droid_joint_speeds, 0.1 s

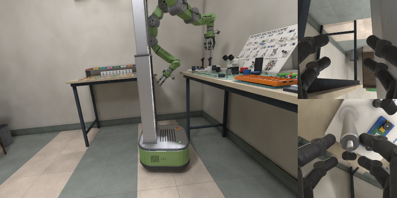R joints -47 40 24 35 137 124 -41, 477 231 1024, 0 0 -100, -71 -71 0, 30, tips 19 -23 146, 18 23 147, -18 23 146, -18 -23 147. L joints -9 -42 20 74 144 115 -126, -11 205 731, -67 7 -74, -11 -99 0, 50, tips 18 33 147, 18 -33 147, -18 -33 147, -18 33 147. Torso joints 843. Base. Camera 47 -1208 943, -13 96 -26, 99 11 -8

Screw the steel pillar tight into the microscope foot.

[0.02, -0.37, 0.53, -0.10, -0.06, 0.09, -2.20, 0.77, 0.000, 0.000, 0.000, 0.000, 0.000, 0.000, 0.000, 0.000, 0.000, 0.000, 0.000, 0.000, 0.00, 0.00, 0.00, 0.00, 0.00, 0.00, 0.00, 0.60, 0.000, 0.000, 0.000, 0.000, 0.000, 0.000, 0.000, 0.000, 0.000, 0.000, 0.000, 0.000, 0.000, 0.000, 0.000, 0.00]
